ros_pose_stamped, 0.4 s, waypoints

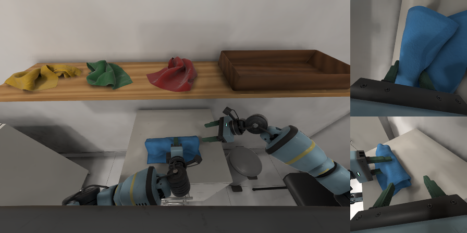R 505 -151 842, 23 74 -63, 95 -30 -1, 77. L 468 -3 790, 89 4 -45, -45 -3 -89, 45. Base. Head 0 49. Camera 186 0 1324, 66 0 -75, 0 -100 0
right_pose: {position: {x: 0.5052, y: -0.1507, z: 0.8417}, orientation: {x: -0.731, y: -0.533, z: -0.343, w: 0.255}}
right_gripper: {position: 0.0767}
left_pose: {position: {x: 0.4683, y: -0.0034, z: 0.7903}, orientation: {x: -0.619, y: 0.586, z: -0.364, w: 0.376}}
left_gripper: {position: 0.0455}
base: {forward: 0.0000, left: 0.0000, turn_left: 0.000}
head: {pan: 0.002, tilt: 0.851}

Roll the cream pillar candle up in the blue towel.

left_pose: {position: {x: 0.4693, y: -0.0033, z: 0.7891}, orientation: {x: -0.618, y: 0.587, z: -0.362, w: 0.377}}
left_gripper: {position: 0.0595}
base: {forward: 0.0002, left: -0.0001, turn_left: 0.000}
head: {pan: 0.002, tilt: 0.849}
